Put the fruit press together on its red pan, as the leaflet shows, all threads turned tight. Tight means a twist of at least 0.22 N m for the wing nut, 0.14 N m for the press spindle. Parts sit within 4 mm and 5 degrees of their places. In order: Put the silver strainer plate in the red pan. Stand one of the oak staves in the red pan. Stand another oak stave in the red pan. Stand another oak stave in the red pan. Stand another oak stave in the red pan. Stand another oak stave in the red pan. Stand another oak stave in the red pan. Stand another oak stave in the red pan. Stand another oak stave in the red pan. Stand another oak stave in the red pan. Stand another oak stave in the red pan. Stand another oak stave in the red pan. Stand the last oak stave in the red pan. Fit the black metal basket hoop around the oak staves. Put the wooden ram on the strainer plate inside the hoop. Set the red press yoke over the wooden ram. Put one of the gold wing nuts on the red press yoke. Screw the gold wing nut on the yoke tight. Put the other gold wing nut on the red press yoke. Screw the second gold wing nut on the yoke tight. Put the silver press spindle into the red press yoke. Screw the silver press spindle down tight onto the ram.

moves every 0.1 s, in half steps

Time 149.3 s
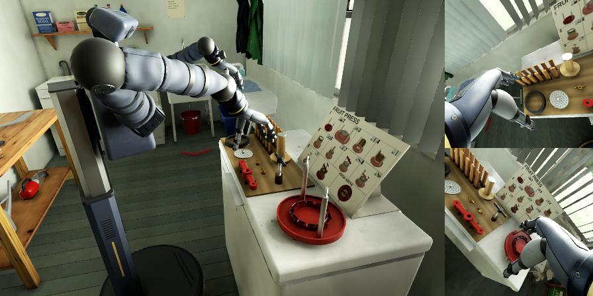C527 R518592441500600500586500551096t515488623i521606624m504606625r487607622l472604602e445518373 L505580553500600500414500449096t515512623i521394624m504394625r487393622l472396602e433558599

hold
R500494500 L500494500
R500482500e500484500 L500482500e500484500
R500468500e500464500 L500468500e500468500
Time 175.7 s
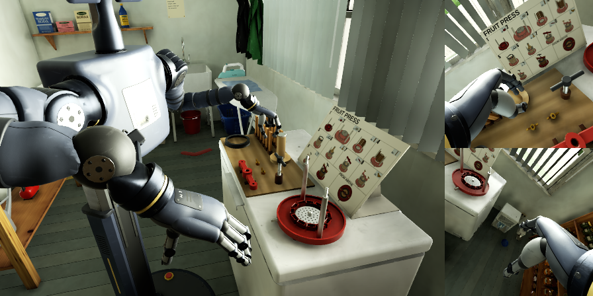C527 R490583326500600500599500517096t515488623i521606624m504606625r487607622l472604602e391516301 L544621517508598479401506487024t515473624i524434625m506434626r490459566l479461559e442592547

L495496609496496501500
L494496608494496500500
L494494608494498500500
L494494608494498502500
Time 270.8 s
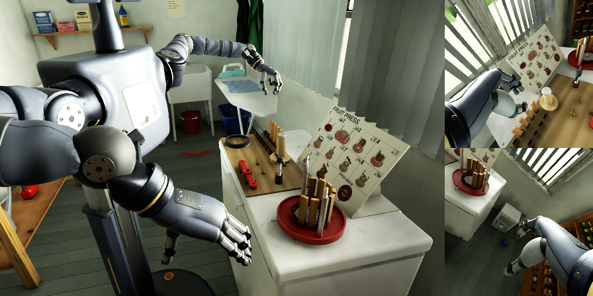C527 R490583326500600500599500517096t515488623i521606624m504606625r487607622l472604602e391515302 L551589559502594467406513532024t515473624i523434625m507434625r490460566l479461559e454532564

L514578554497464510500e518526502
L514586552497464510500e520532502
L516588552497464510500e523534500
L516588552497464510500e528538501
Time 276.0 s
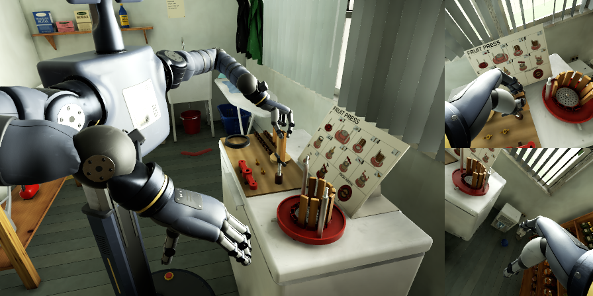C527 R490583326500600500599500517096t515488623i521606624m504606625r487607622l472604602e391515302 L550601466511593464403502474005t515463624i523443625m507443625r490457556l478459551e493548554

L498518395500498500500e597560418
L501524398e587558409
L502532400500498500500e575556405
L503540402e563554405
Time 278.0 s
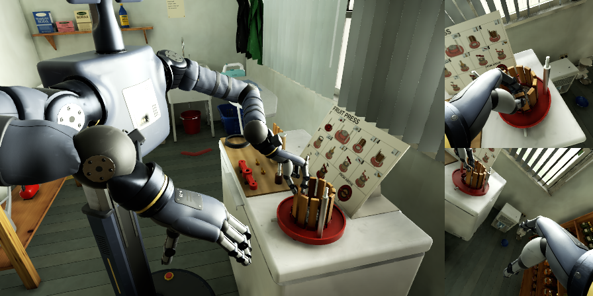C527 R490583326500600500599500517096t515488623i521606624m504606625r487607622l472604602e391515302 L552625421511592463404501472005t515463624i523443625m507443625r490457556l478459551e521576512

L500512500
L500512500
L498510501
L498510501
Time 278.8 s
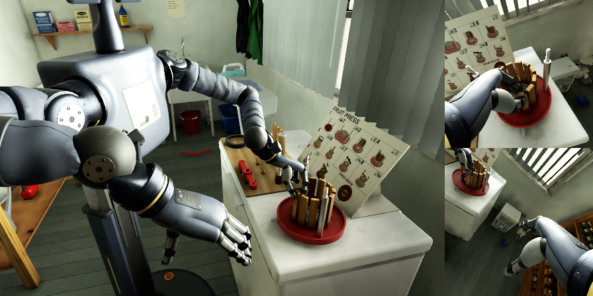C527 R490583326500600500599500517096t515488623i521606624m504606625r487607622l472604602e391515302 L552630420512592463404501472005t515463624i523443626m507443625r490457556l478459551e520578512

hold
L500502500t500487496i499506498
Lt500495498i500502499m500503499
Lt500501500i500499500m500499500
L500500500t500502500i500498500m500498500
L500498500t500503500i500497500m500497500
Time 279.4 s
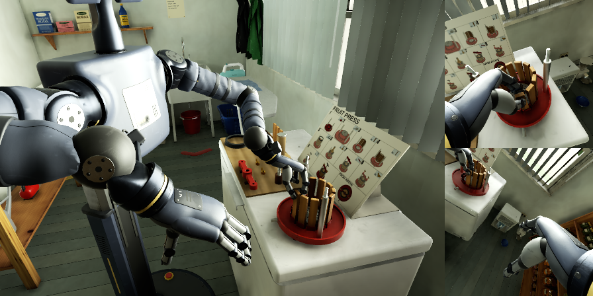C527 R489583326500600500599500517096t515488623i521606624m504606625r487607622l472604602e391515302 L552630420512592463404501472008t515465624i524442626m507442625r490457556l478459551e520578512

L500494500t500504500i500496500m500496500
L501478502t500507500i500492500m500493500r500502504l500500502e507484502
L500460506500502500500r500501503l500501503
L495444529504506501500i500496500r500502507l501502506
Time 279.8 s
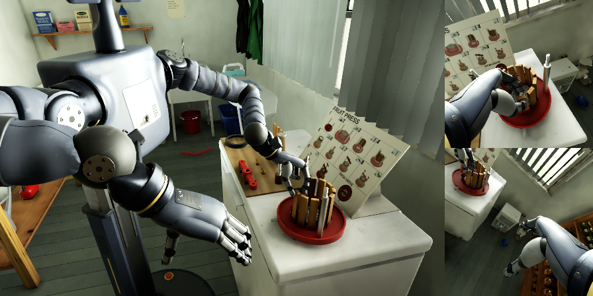C527 R490583326500600500599500517096t515488623i521606624m504606625r487607622l472604602e391515302 L552625421511592463404501472021t515471624i524435626m507435625r490458558l478459553e521576513

L492434556507510502500r500500504
L491434573507512502500r500500504l500500503
L490438582509512501500r500500502l500500502
L492448587510512503500r500500502l500500502e463440582
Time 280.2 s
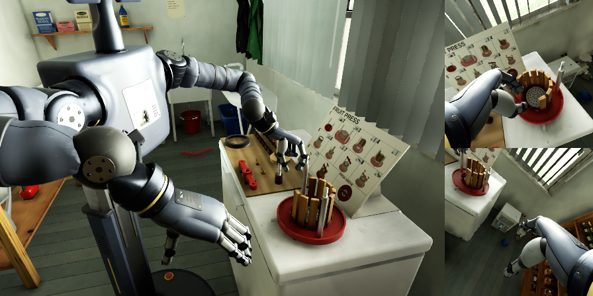C527 R490583326500600500599500517096t515488623i521606624m504606625r487607622l472604602e391515302 L550613434508594467402501479024t515473624i524434626m507434625r490458563l478460557e517565528

L497460592510510503500l501501502e451440584
L501472597507508502500r500501501e435448583
L502482599507506502500r500501501e428450580
L505490602507504502500
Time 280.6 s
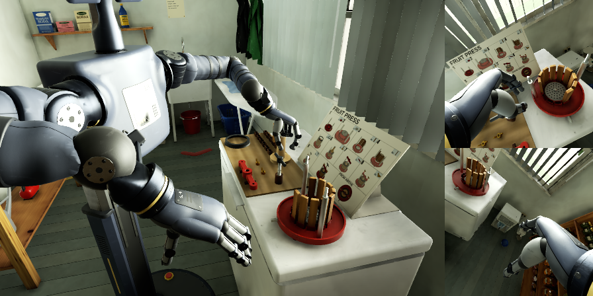C527 R490583326500600500599500517096t515488623i521606624m504606625r487607622l472604602e391515302 L550604457504596473401501487024t515473624i524434626m507434625r490459565l479461559e503553546

L508494603507504502500r500501501
L510500602509502501500
L511502600506502500500
L511506600506502500500
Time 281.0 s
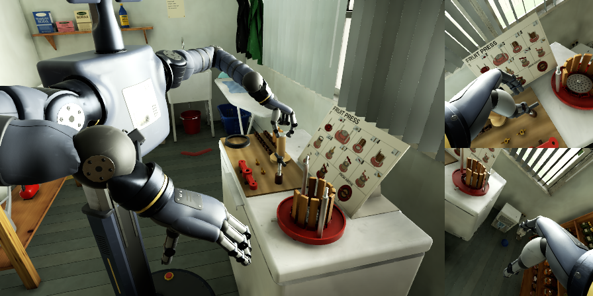C527 R489583326500600500599500517096t515488623i521606624m504606625r487607622l472604602e391515302 L552604480503598478401500489024t515473624i524434626m507434625r490460566l479461559e485543558

L511508602507500502500
L511506602507500502500
L511506602506502500500
L511508602506502500500e449476511
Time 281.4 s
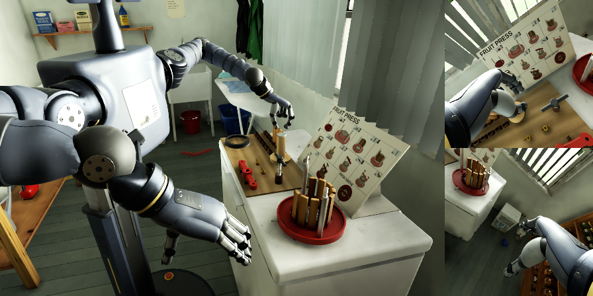C527 R490583326500600500599500517096t515488623i521606624m504606625r487607622l472604602e391515302 L554605503502599483400500490024t515473624i524434626m507434625r490460566l479461559e471535562

L511508602507500502500
L511508600506500500500
L511508600508500499500
L511510602509500501500
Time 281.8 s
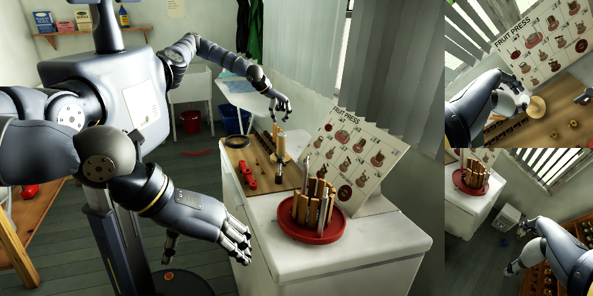C527 R489582326500600500599500517096t515488623i521606624m504606625r487607622l472604602e391515302 L556607526501599488400500491024t515473624i524434626m507434625r490460566l479461559e464530563

L511512602507498502500
L511516600506498500500
L508522599508496499500e498502501
L508532597509492501500e504508501
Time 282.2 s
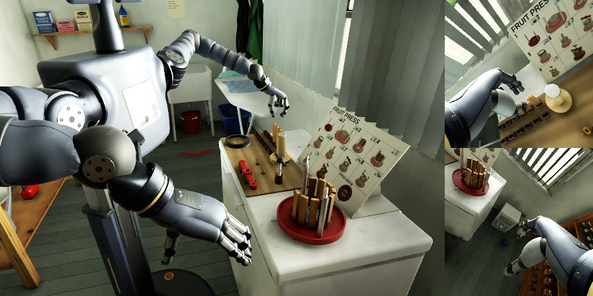C527 R490583326500600500599500517096t515488623i521606624m504606625r487607622l472604602e391515302 L558611549501600494401500489024t515473624i524434626m507434625r490460566l479461559e462529563

L506542591509490501500e515510499
L504552579507490502500e523514499
L503556564507490502500e525518498
L502550542
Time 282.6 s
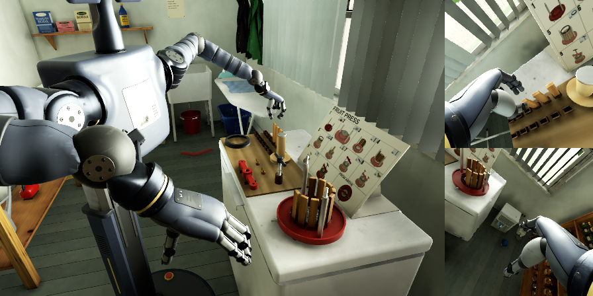C527 R490582326500600500599500517096t515488623i521606624m504606625r487607622l472604602e391515302 L559622567500600499402499481024t515473624i524434626m507434625r490460566l479461559e467532563

L501538521
L500520506
hold
hold
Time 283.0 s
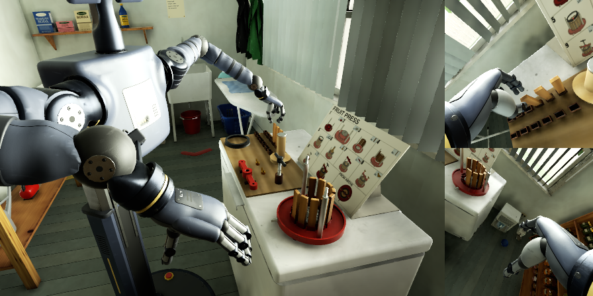C527 R490583326500600500599500517096t515488623i521606624m504606625r487607622l472604602e391515302 L559627570500600500402500481024t515473624i524434626m507434625r490460566l479461559e470534563

hold
hold
L503516501500498500500t500495500i500506500m500505500
L503532501502498499500
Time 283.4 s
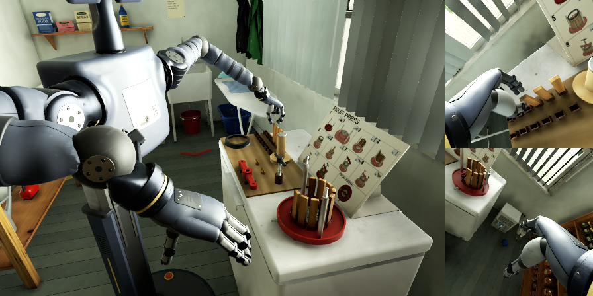C527 R489583326500600500599500517096t515488623i521606624m504606625r487607622l472604602e391515302 L559630570500600500402500480019t515471624i524436626m507436625r490460566l479461559e470534563

L500536500t500495500i500506500
L500530500t500495500i500506500m500505500
L500516500t500495500i500506500m500505500
L498504501t500495500i500506500m500505500
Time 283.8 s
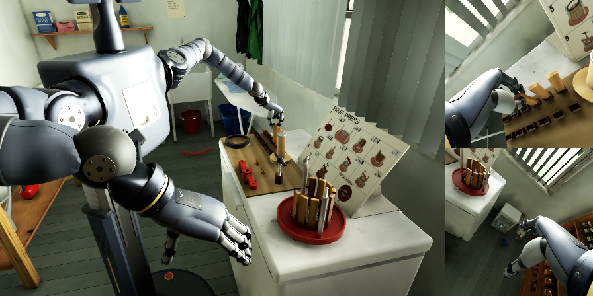C527 R490583326500600500599500517096t515488623i521606624m504606625r487607622l472604602e391515302 L560635570500600501402500480008t515466625i524443626m507442625r490460566l479461559e473537562

Lt501500500i500505500m500505500
Lt501495498i499503498m499502499
Lt501488496i498505497m499503498r500499498l500499498
Lt502481494i498506497m499504497r500500497l501500497
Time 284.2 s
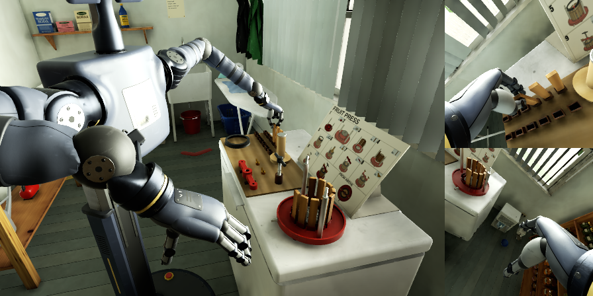C527 R490583326500600500599500517096t515488623i521606624m504606625r487607622l472604602e391515302 L559635570500600501402500480006t515465624i523444625m506443625r490460565l479461558e473537562

Li499508497m500506497r500500497l501500497
L500500500i499509497r500500497l501500497
L500496500t501485495r500500497
L500478500m499507497r500500497l500500498
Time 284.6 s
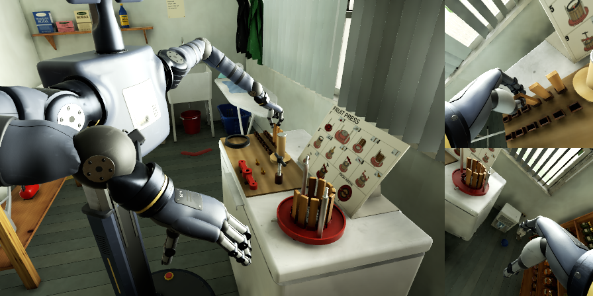C527 R490583326500600500599500517096t515488623i521606624m504606625r487607622l472604602e391515302 L559634570500600501402500480005t515464624i525444626m507443625r490460561l479461555e473537562

L496458495r500500497l500500498
L476444481500504500500
L457438462500508500500r500499497l500499498
L451448436499510498500
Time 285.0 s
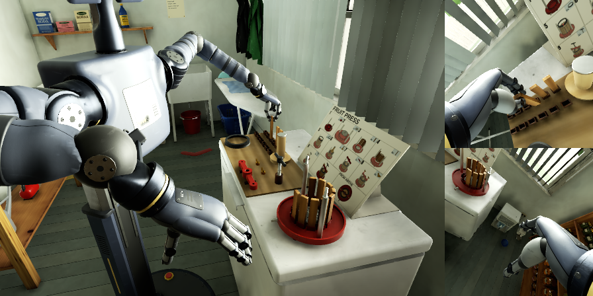C527 R490583326500600500599500517096t515488623i521606624m504606625r487607622l472604602e391515302 L554622564500600501401501483005t514464624i525445626m506443625r490460558l479460553e465530563

L456468414498510501500
L467482403498508501500e465498503
L477488400500508500500t502485495r499499499l500499499e476510504
L480494397500508500500e495514504
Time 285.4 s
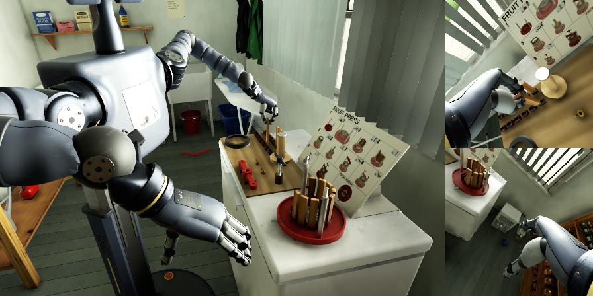C527 R490583326500600500599500517096t515488623i521606624m504606625r487607622l472604602e391515302 L547618542501600501400501490005t514464624i525445626m506443625r490459557l478459551e457528564

Re499502498 L482496396498506501500e508518504
L484496396498506501500r500498499l500499500
L485498395501506502500
L488496396500506500500
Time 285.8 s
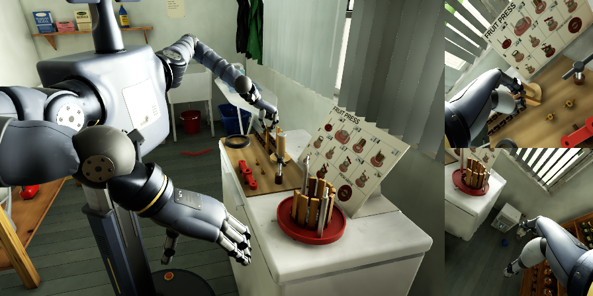C527 R489582326500600500599500517096t515488623i521606624m504606625r487607622l472604602e391515302 L543617522501600501400501494005t514464624i525445626m506443625r490457556l478458551e461533564

L490498396498508501500
L490498396498508501500
L492496395500506500500
L498496395500506500500
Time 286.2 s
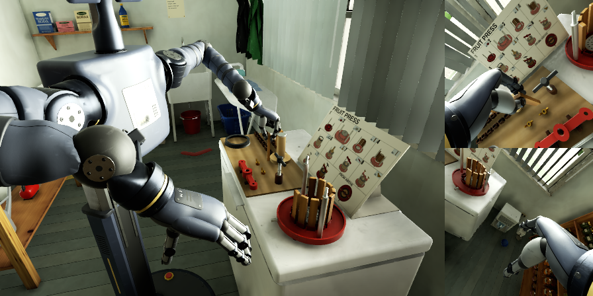C527 R489582326500600500599500517096t515488623i521606624m504606625r487607622l472604602e391515302 L541616496501600500400501500005t514464624i525445626m506443625r490457556l478458551e474539562

L502498396500508500500
L509500396500508500500
L513504396500508500500
L515504396500510500500e594536436
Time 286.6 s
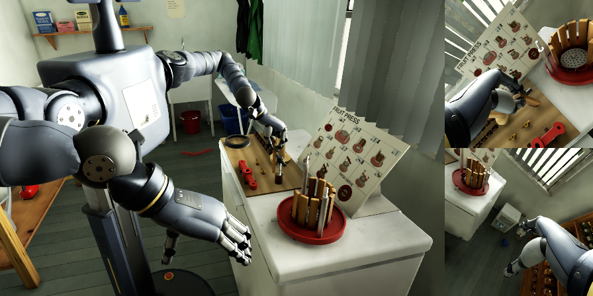C527 R490583326500600500599500517096t515488623i521606624m504606625r487607622l472604602e391515302 L543616475501600500400501505005t514464624i525445626m506443625r490457556l478458551e495549552

L515504396500510500500e589532427
L518504397500510500500
L518506397500510500500
L518506399499510498500
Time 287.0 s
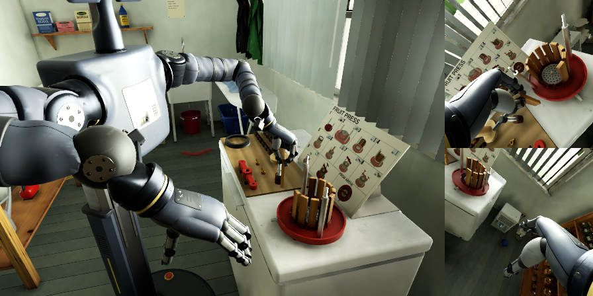C527 R490583326500600500599500517096t515488623i521606624m504606625r487607622l472604602e391515302 L548618449501600500401501514005t514464624i524445626m506443625r490457556l478458551e513556535

L518506399499510498500
L518504405500510500500t503485494m500508496e549516414
L516506416500508500500e538510426
L511516446e521512451
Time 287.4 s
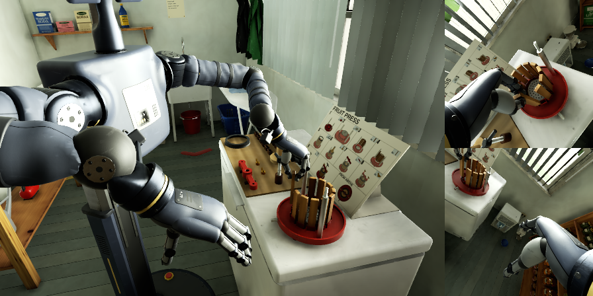C527 R490583325500600500599500517096t515488623i521606624m504606625r487607622l472604602e391515302 L552619429501600501402501520005t515464624i525445626m507443625r490457556l478458551e524561517

L504524475497502499500
L501516496497502499500
L499506503
hold
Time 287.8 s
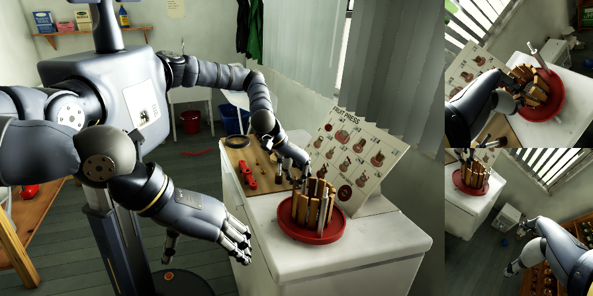C527 R490582326500600500599500517096t515488623i521606624m504606625r487607622l472604602e391515302 L552622428502600500402502521005t515464624i525445626m507443625r490457556l478458551e525563514

hold
L501500497
L499504498502498499500
L499508498503494497500
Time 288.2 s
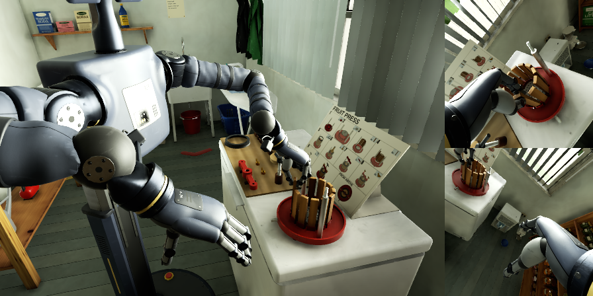C527 R490583326500600500599500517096t515488623i521606624m504606625r487607622l472604602e391515302 L552623427502600500402502520005t515464624i525445626m507443625r490457556l478458551e525563513

L499510498503494497500
L499510498
L499510498
L500510500
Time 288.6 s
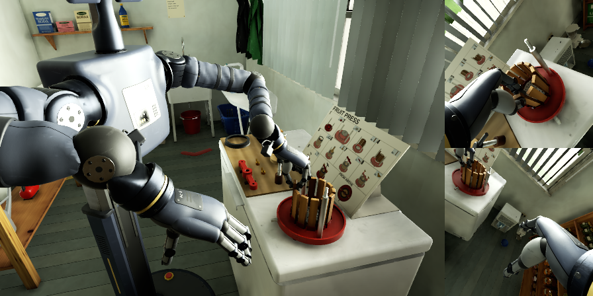C527 R490583326500600500599500517096t515488623i521606624m504606625r487607622l472604602e391515302 L552625427503600502402503518005t515464624i525445626m507443625r490457556l478458551e526565511

L500512500
L498512501
L498512501t503485495i497509496m499507497
L500510500
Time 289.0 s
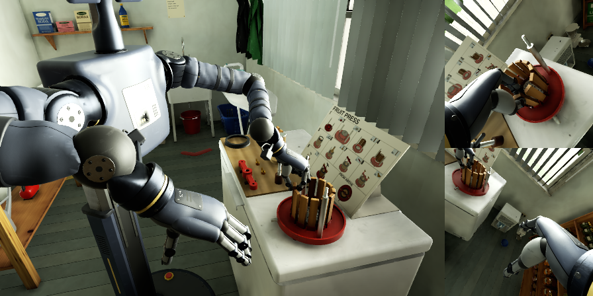C527 R490583326500600500599500517096t515488623i521606624m504606625r487607622l472604602e391515302 L552628427503600502402503518005t515464624i524445625m507443625r490457556l478458551e525566511

L500510500
L500510500
L500508500
hold
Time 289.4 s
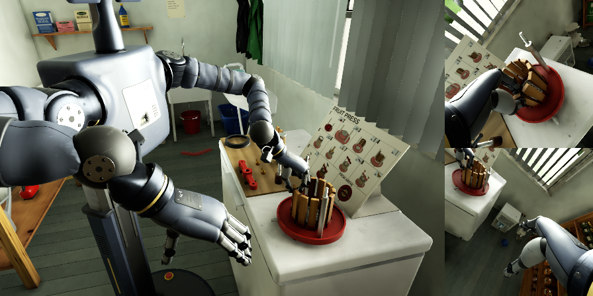C527 R489583326500600500599500517096t515488623i521606624m504606625r487607622l472604602e391515302 L552630427503600502402503518005t515464624i523445625m507444625r490457556l478458551e525567511

hold
Lt501491497i499505498m499504498
L500502500t500498500i500501500m500501500
Lt500501500i500499500m500499500
L500500500t500502500i500498500m500497500
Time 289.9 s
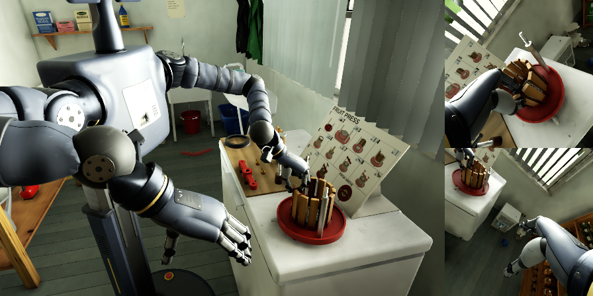C527 R489583326500600500599500517096t515488623i521606624m504606625r487607622l472604602e391515302 L552630427503600502402503518008t515466624i524443626m507442625r490457556l478458551e525567511

Lt500503500i500496500m500496500
L501494502t500506500i500492500m500493500r500501501l500501501
L501478502t500506500i500492500m500493500r500501502l500500503
L498460507500498500500r500502506l500501504
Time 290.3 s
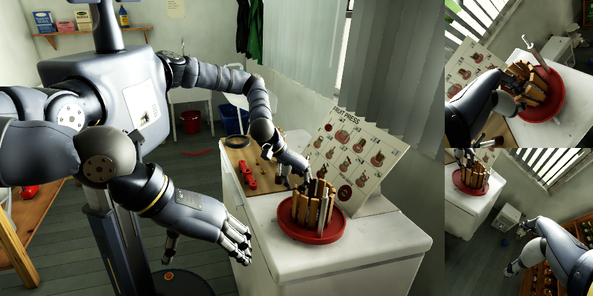C527 R490583326500600500599500517096t515488623i521606624m504606625r487607622l472604602e391515302 L552627427503600502402503517021t515472624i524435625m507435625r490458557l478458553e525566511

L491454535500496500500r500501504l501502506e496470531
L486454564500494500500r500501507
L483460586498492501500r500501505l500500502
L484468596499490503500r500501503l500500502
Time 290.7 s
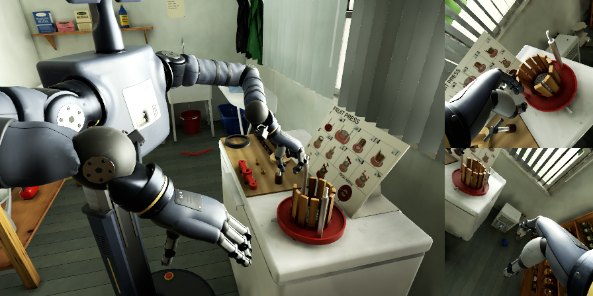C527 R490583326500600500599500517096t515488623i521606624m504606625r487607622l472604602e391515302 L549617442503600501401503512024t515473624i524434625m507434625r490460565l478460558e521560523

L490478601501490502500r500500502
L498486600501492502500r500500501
L504494600500492500500
L508498603500492500500
